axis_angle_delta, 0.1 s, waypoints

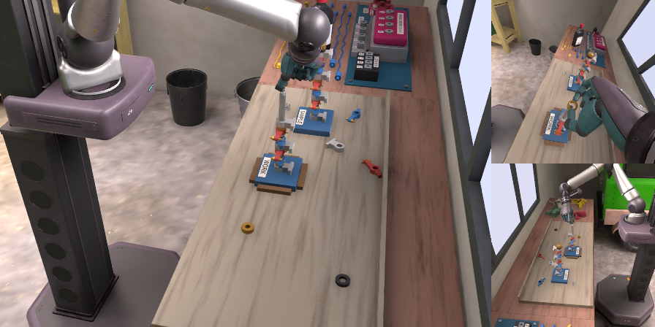R 477 94 279, -33 5 -94, 16 99 0, 9, tips 17 29 106, 18 62 108, 6 44 67, -10 41 60, -21 40 55. Base. Camera 662 -987 864, -20 78 -59, 97 24 0

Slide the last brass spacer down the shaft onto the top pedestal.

position: 0.0 0.1 -1.4; rotation: -0.14 0.63 0.76 0.7; gripper: 0.6; thumb: 0.0 0.1 -0.1; index: 0.0 -0.2 -0.1; middle: 0.0 0.0 0.0; ring: 0.1 -0.1 0.1; little: 0.1 -0.1 0.0
base: 0.0 0.0 0.0
